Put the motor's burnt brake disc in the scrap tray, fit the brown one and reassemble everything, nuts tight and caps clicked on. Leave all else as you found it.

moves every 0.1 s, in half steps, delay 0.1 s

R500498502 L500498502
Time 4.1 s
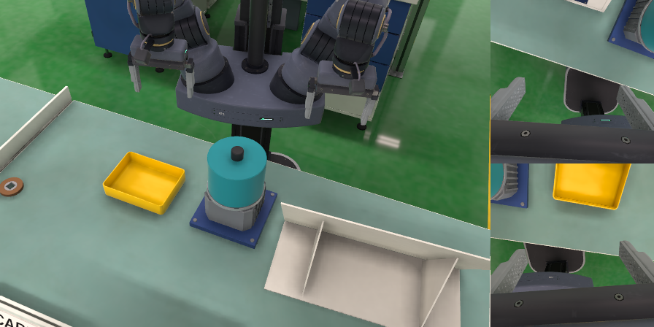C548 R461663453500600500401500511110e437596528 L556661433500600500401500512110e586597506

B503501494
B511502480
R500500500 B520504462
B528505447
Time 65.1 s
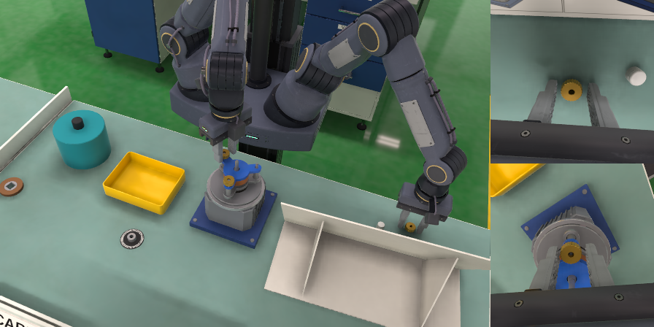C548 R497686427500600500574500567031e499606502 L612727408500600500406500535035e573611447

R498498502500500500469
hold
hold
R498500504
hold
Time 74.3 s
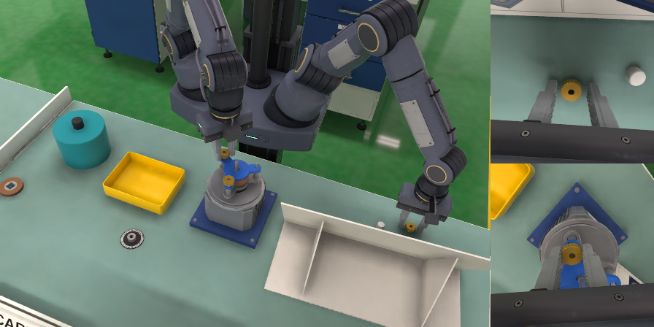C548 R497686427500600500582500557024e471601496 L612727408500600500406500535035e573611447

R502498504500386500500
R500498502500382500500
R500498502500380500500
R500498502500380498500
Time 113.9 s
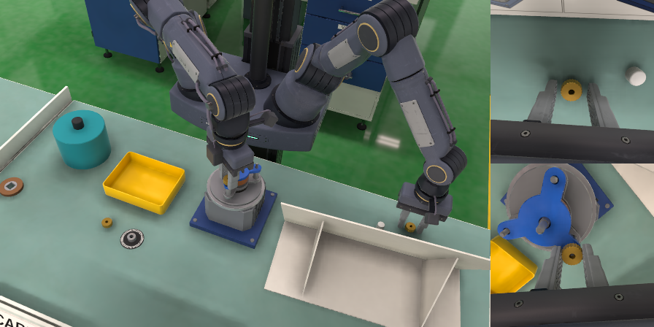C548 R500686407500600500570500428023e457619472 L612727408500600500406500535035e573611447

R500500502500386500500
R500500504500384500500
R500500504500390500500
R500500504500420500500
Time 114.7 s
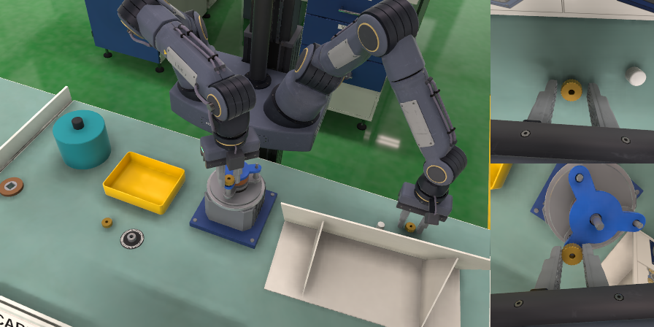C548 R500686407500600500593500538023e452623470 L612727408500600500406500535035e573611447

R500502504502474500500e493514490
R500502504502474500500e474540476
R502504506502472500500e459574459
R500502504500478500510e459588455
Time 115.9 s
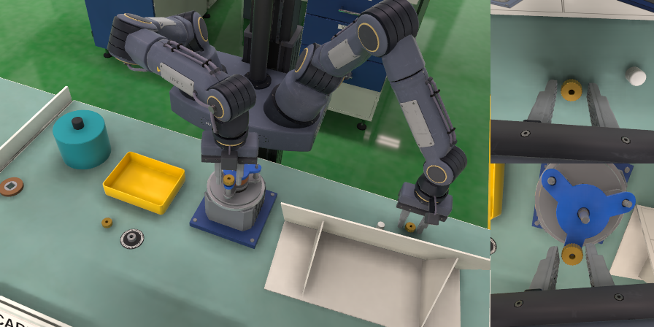C548 R500686407500600500598500478031e446634464 L612727408500600500406500535035e573611447

R498500502500616500500
R498498502500616500500
R498498502500614500500e508486505
R498498502500614500500
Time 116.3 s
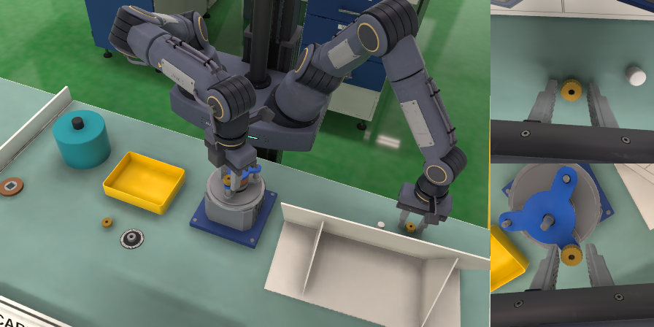C548 R500686407500600500549500413031e447630465 L612727408500600500406500535035e573611447

R498500502500618500500
R500498504500618500500
R498498504500616500500e511488507
R498498502500616500500
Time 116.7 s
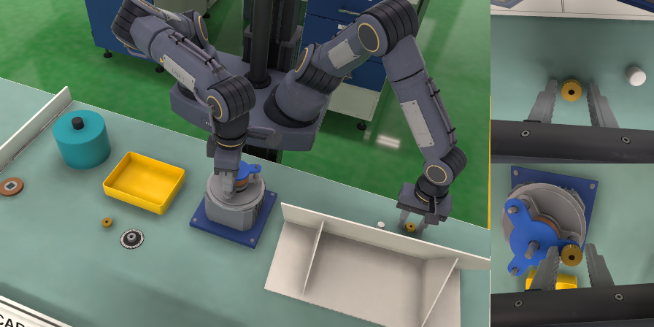C548 R500686407500600500468500405031e449626467 L612727408500600500406500535035e573611447

R498500502500618500500
R500496502500614500500
R498498504500616500500e513486507
R498498504500614500500
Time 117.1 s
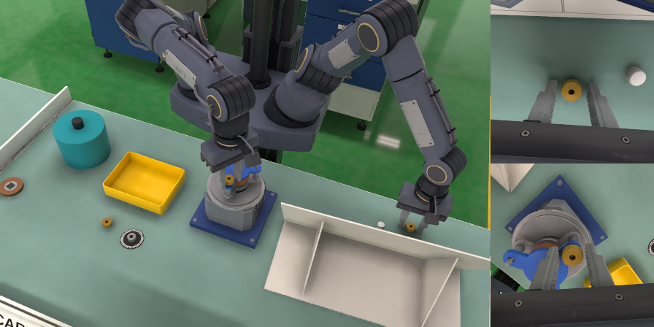C548 R500686407500600500408500460031e452623470 L612727408500600500406500535035e573611447

R498498502500616500500
R500498502500616500500
R498498502500616500500e515490507
R498498502500614500500
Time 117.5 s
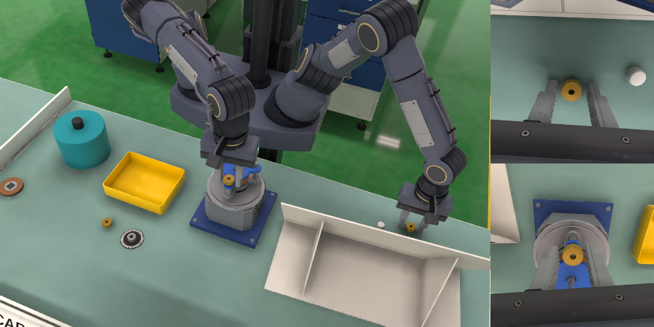C548 R500686407500600500409500542031e456620472 L612727408500600500406500535035e573611447

R498500502500616500500
R500498504500618500500
R498498504500616500500e516490507
R498498502500616500500
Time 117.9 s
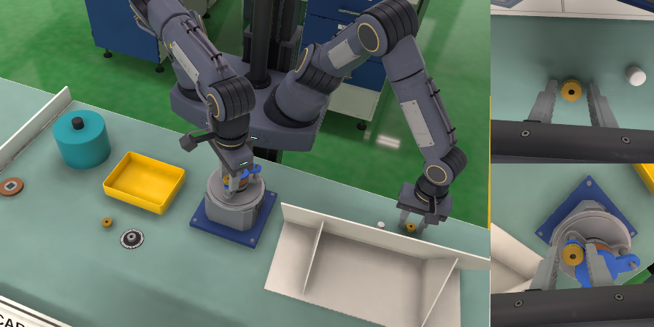C548 R500686407500600501471500596031e459617474 L612727408500600500406500535035e573611447

R498500502500614500500
R500498502498616500500
R500498504500616500500
R498498504500606500500
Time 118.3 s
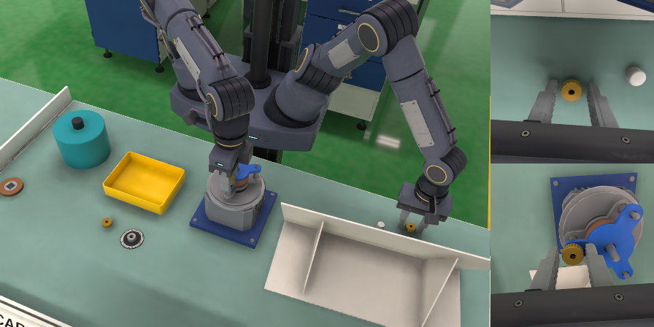C548 R500686407500600500551500586031e464615476 L612727408500600500406500535035e573611447

R498498502500580500500e529492510
R498500504500556502500e553488516
R500500504500544502500e584488526
R500498504500540500500e600496529
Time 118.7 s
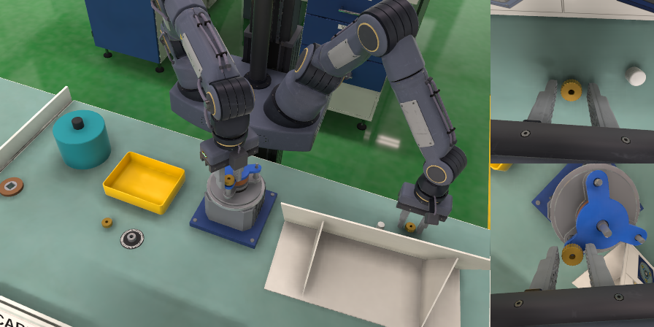C548 R500686407500600501588500547031e475612480 L612727408500600500406500535035e573611447

R498498502500540500500e606510525
R496496500498530500500e583514516
R498496500498514500500
hold
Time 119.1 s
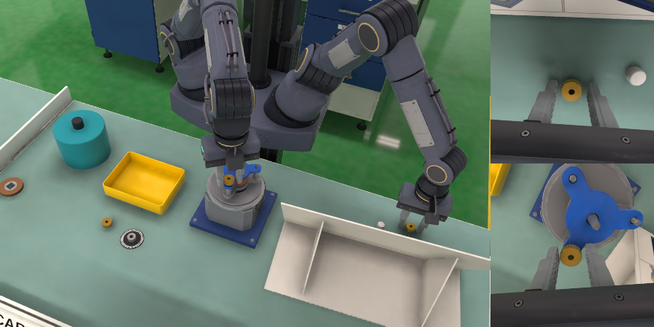C548 R500686407500600500597500525031e491614484 L612727408500600500406500535035e573611447

R496500502500500500469
hold
R498498502
hold
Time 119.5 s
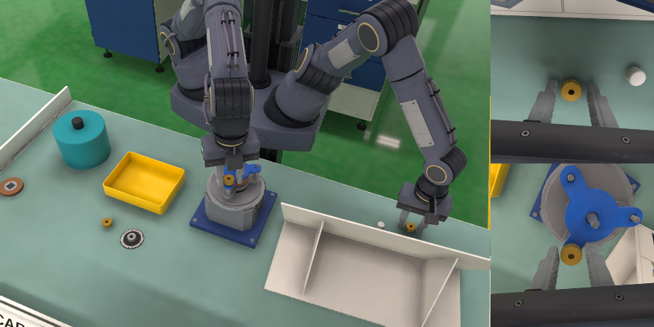C548 R500686407500600500597500524031e491614484 L612727408500600500406500535035e573611447

hold
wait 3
R500494504
R500492504500492500500
R500492504500454500500
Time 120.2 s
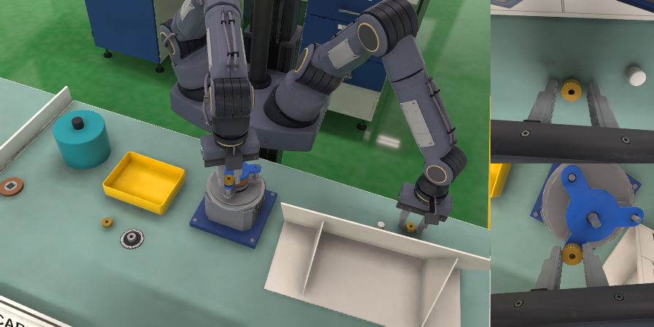C548 R500686407500600500597500525023e491614484 L612727408500600500406500535035e573611447

R500492504500412498500
R500492502500388498500
R500492502500384500500
R500492502500382498500
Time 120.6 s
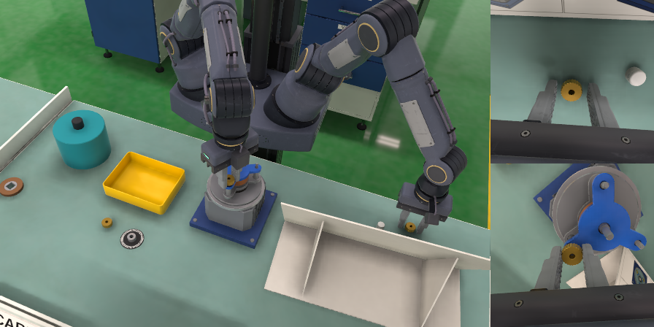C548 R500686407500600500564500577023e485612483 L612727408500600500406500535035e573611447

R500492502500384498500
R500492502500384498500
R498492502500386498500
R498492502500386498500
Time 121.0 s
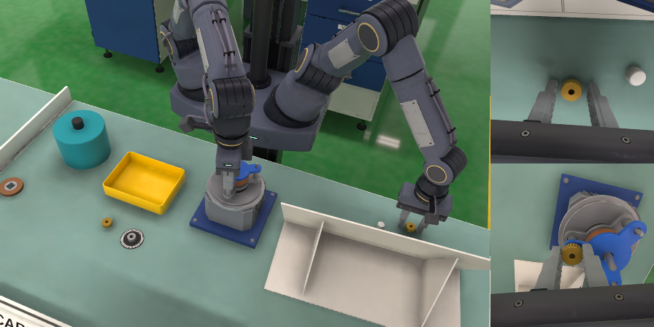C548 R500686407500600500485500599023e479612482 L612727408500600500406500535035e573611447

R498492502500386500500
R500492502500382500500
R500492502500384500500
R500492502500386498500
